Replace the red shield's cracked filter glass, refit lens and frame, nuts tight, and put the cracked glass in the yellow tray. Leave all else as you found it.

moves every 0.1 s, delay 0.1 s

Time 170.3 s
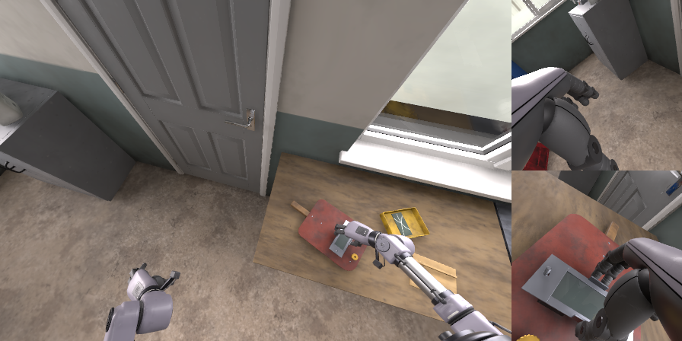C563 R601725282500600500422500562059t515510624i524584625m505584625r488543556l472540551e628625207 L416693245495599512592509462096t515512623i526395624m505394625r484394622l460398603e431637147 E485563

R500493500t500494500i501506500m500506500r500498504l500499504
R500488500t500495500i500504500r500499505
R500485500t500498500m500502500r500499505l500499504
R500490499r500499506l500499504
R500496500l500499504
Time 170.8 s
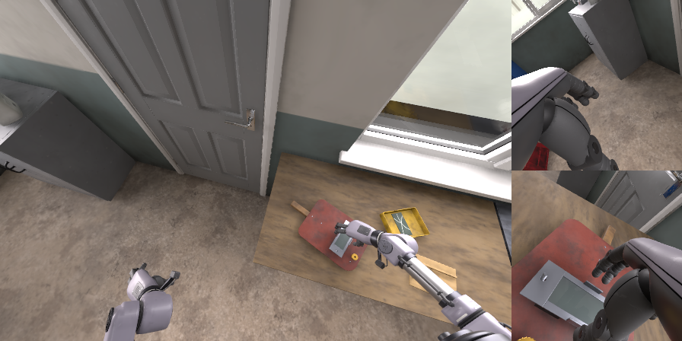C563 R601720282500600499422500562070t515504624i524589625m505590625r488541561l473539555e632621207 L416693245495599512592509462096t515512623i526395624m505394625r484394622l460398603e430637147 E485563

Rr500499504
Rl500499502
R501500498t500502500i500498500m500498500
R504497489500495500500t500505500i499495500m500495500
R509494478500489500500t500509500i499491500m500491500
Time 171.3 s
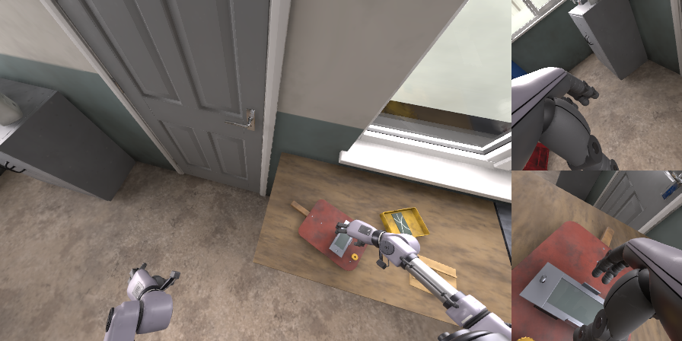C563 R601719282500600500422500562070t515504624i524589625m505589625r489540566l473537559e633620207 L416693245495599512592509462096t515512623i526395624m505394625r484394622l460398603e431637147 E485563

R514495467500484500500t500511500i499489500m500490500
R515500462500483500500t500501500i500498500m500497500
R513505466500484501500t501510499i500495500m500495499r500500499l500500499
R510507475500485501500t500499500i500499500m500499500r500500501l500501500
R505505487499475500500t500503500i500495500m500495500r500500501
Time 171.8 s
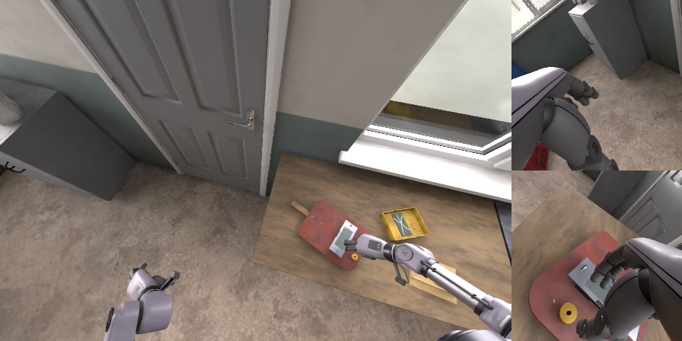C563 R608718266500600500409500541052t515513624i523580625m505580625r489540566l473537559e641607209 L416693245495599512592509462096t515512623i526395624m505394625r484394622l460398603e430637147 E485563

R502502495499462500500t500503500m500498500r500500501l500500501
R500501500500455500500t501521496i499490498m500491498r500500498l500500499
R500500501500454500500t500501500i500499500m500499500r500500499l500499500
R499500500499454499500t500502500i500499500m500498500
R500500501499455499500t499491502i500504501m500503501r500500501l500500501
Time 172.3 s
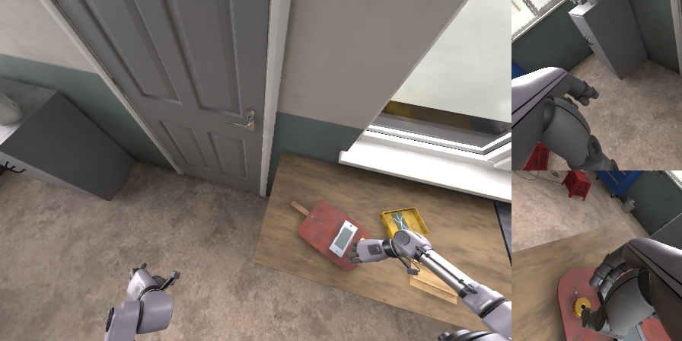C563 R609720263499600501403500476029t516528623i523571624m505572624r489540565l473538559e637615214 L416693245495599512592509462096t515512623i526395624m505394625r484394622l460398603e431637147 E485563

R500501501499454499500
R500500501499454499500
R499500501499454499500
R499500501500457499500
R499500500500473498500
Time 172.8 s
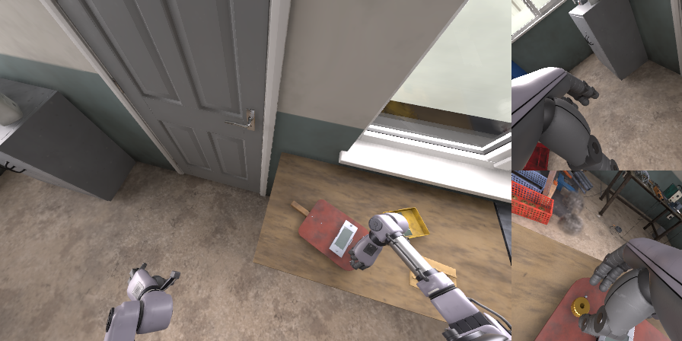C563 R609720263498600500452500412040t515519625i523574625m505575625r489540566l473538560e622632217 L416693245495599512592509462096t515512623i526395624m505394625r484394622l460398603e431637147 E485563

R500500500
hold
hold
R500507501
R502514501
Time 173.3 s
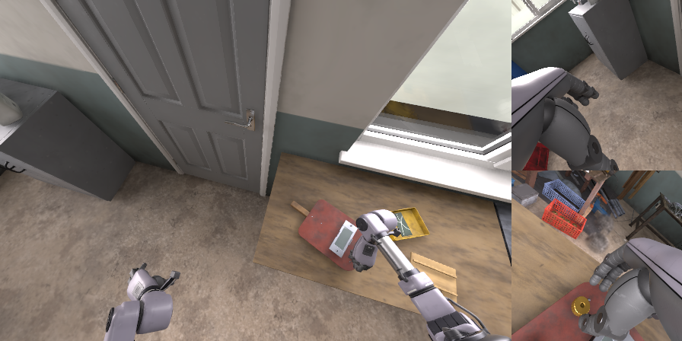C563 R609720263500600500474500403041t515519625i523574625m505575625r489540566l473538560e616637216 L416693245495599512592509462096t515512623i526395624m505394625r484394622l460398603e431637147 E485563

R501516501
R501513501
R500509500
R500506500
hold
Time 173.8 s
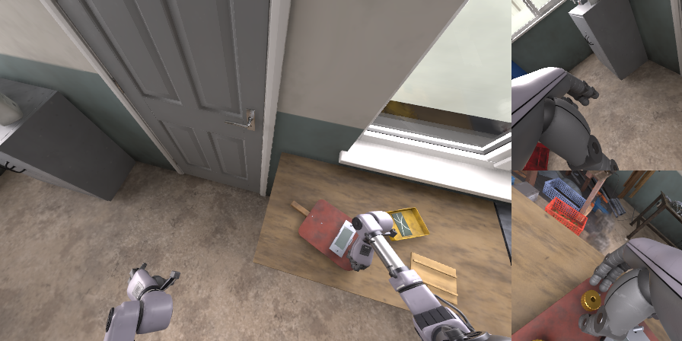C563 R610726263500600500474500403041t515519625i523574625m505575625r489540566l473538560e611641218 L416693245495599512592509462096t515512623i526395624m505394625r484394622l460398603e431637147 E485563

hold
hold
hold
R500500499t500506500i500496500m500497500
Rt500509500i499493500m500494500
Rt500512500i499490500m500490500
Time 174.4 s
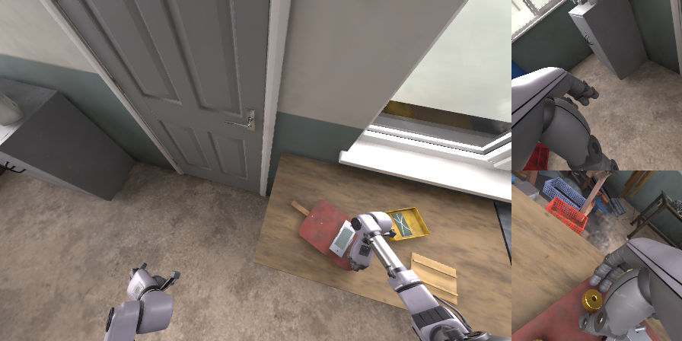C563 R609727263500600500474500403037t515522625i523573625m505573625r489540566l473538560e610641218 L416693245495599512592509462096t515512623i526395624m505394625r484394622l460398603e431637147 E485563

Rt500512500i499489500m500489500
Rt500505500i499495500m500489500
Rt500499499i500500499m500495500
Rt501507498i500496499m500499499l500500499
Rt502517495i499492498m500497497r500500497l500500498
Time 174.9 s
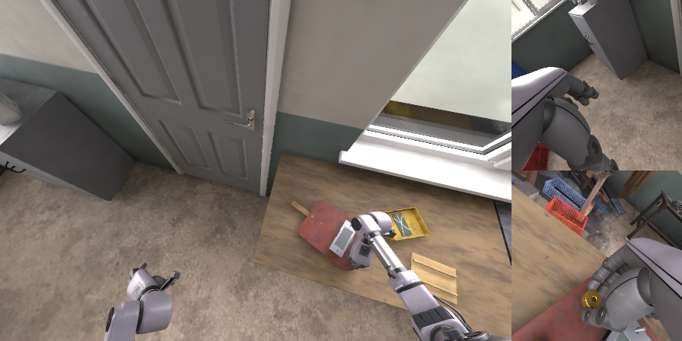C563 R609727263500600500474500403021t515528625i522565625m505562626r489540566l473538560e610641218 L416693245495599512592509462096t515512623i526395624m505394625r484394622l460398603e431637147 E485563

Rt502520494i499491498m500496497l500500497
Rt502517495m500494498r500500497
R500497499i499490497m500493497r500500497l500500498
R500493499r500500497l500500498
R501487500t502516495l500500498
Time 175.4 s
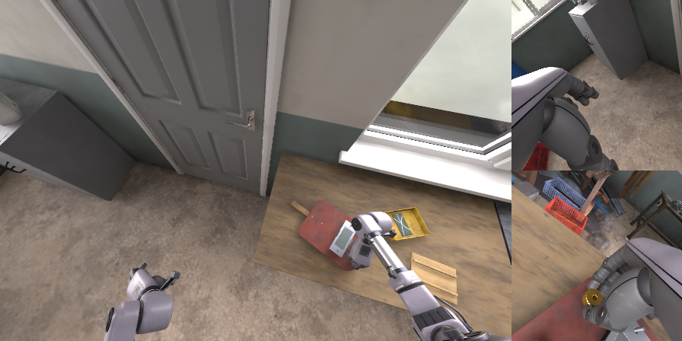C563 R609726263500600500474500403018t515531624i522565626m505564625r489540562l473538556e611641218 L416693245495599512592509462096t515512623i526395624m505394625r484394622l460398603e431637147 E485563

R498483501499500500500t502517495r500500497l500500498
R487483505l500500498
R474486509t502518494i499489497m500493497r500501497l500501498
R465492511500499500500l500501498
R465498511t502519494m500492497r500501498l500501498
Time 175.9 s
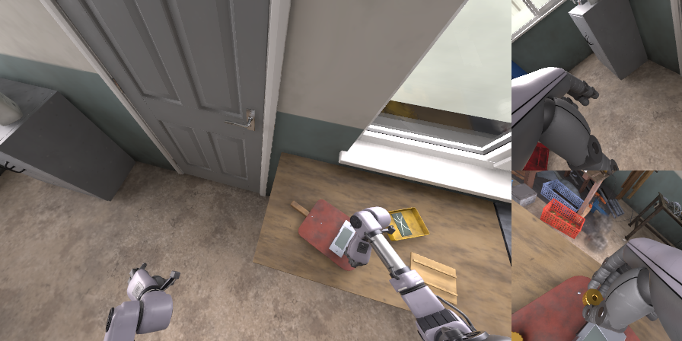C563 R602718265500600500474500403018t515531624i522565626m505563625r488541558l473538553e612640217 L416693245495599512592509462096t515512623i526395624m505394625r484394622l460398603e431637147 E485563

R470502509r500501499
R479503507r500501499l500501499
R489502504t502520493i499488496r500501499
hold
Rm500491497r500501499l500501499
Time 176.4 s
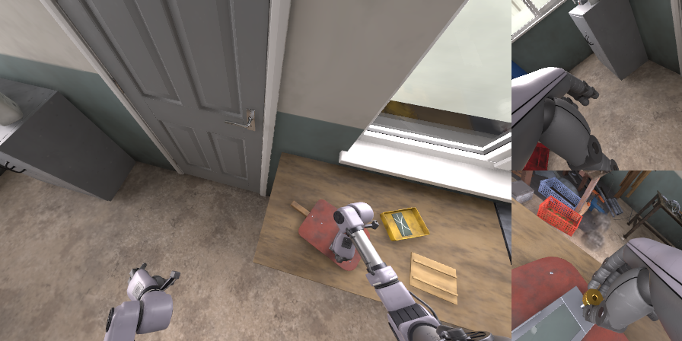C563 R591719269500600500475500403018t514531624i522564626m505564625r488542556l472539551e599647219 L416693245495599512592509462096t515512623i526395624m505394625r484394622l460398603e431637147 E485563

Rt503521493r500501500
Ri499488496m500491496
R500501500
R500502501500500501500
R500503501
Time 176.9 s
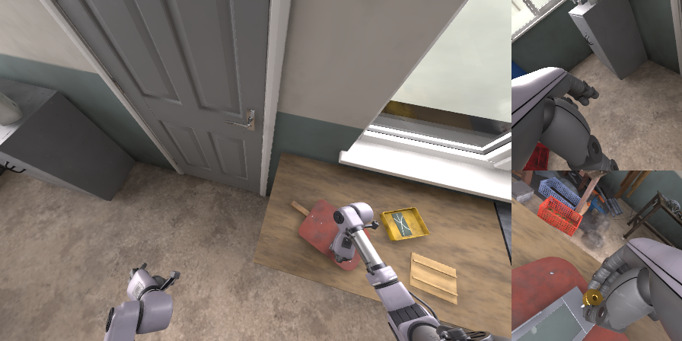C563 R591719269500600500475500403018t514531624i522564625m505563625r488543556l472540550e599647219 L416693245495599512592509462096t515512623i526395624m505394625r484394622l460398603e431637147 E485563

R500503500
R500504500500498500500
R500503500500497500500
R499502500
hold
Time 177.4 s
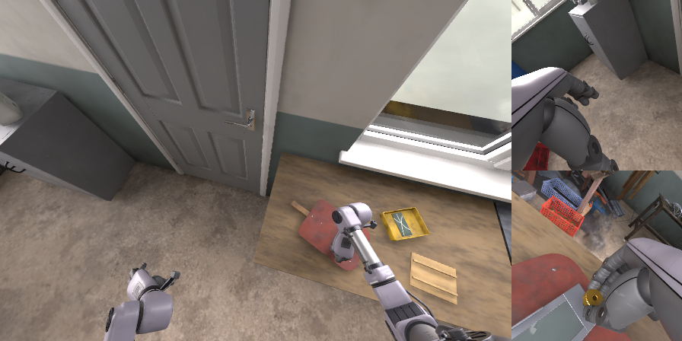C563 R591721269499600500478499403018t514531624i522564625m505563625r488543556l472540550e598647220 L416693245495599512592509462096t515512623i526395624m505394625r484394622l460398603e431637147 E485563

R500500500
hold
hold
R500502500
R500503500
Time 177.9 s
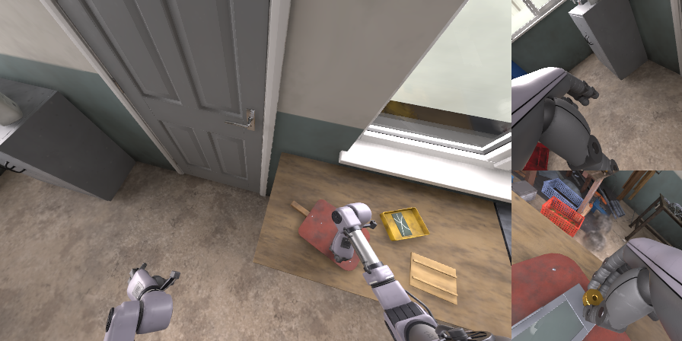C563 R591721269500600500478499403018t514531624i522564625m505563625r488543556l472540550e597648220 L416693245495599512592509462096t515512623i526395624m505394625r484394622l460398603e431637147 E485563

R500504500501499500500
R500503500501503500500
R500503500500523500500
R501502500500544500500
R501503500500555500500
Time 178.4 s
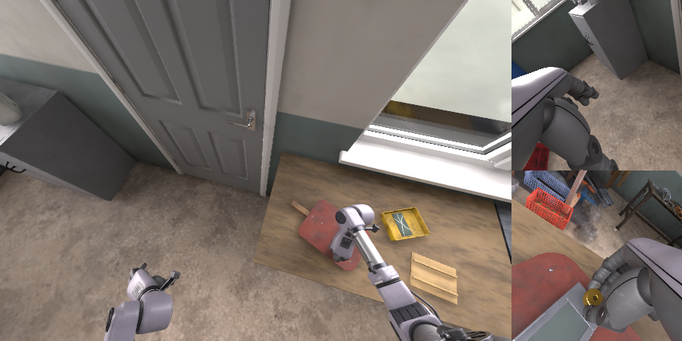C563 R591723269500600500457500410018t514531624i522564625m505563624r488543556l472540550e600647220 L416693245495599512592509462096t515512623i526395624m505394625r484394622l460398603e431637147 E485563

R501503500500557501500
R501503500500557501500
R500503500501558501500
R500503501501558501500
R501503501501557501500
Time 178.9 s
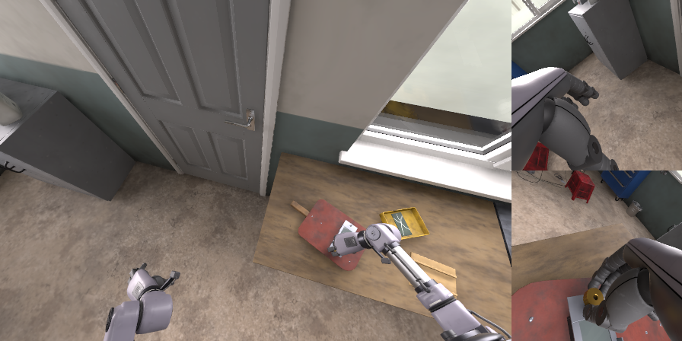C563 R591723269500600499401500489017t515531624i522564625m505563624r488543556l472540550e623631211 L416693245495599512592509462096t515512623i526395624m505394625r484394622l460398603e430637147 E485563

R501503501501556500500
R501503500501553500500
R500503499501550500500
R500503500501545500500
R500502500501541499500
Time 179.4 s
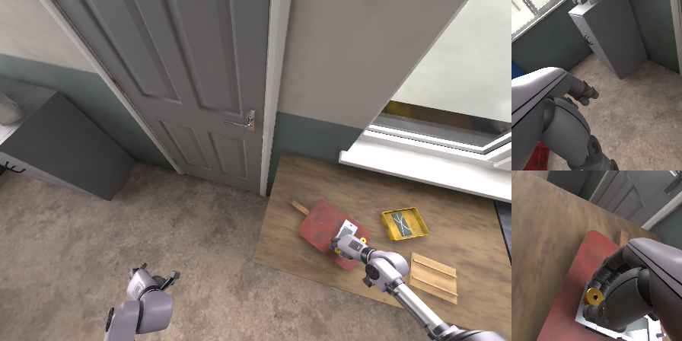C563 R591723269500600499435501576017t515531624i522564625m505563624r488543556l472540550e623625192 L416693245495599512592509462096t515512623i526395624m505394625r484394622l460398603e430637147 E485563

R500502500501539499500
R499503499501539499500
R499503499501539499500
R499503500500541500500
R499503500500544500500
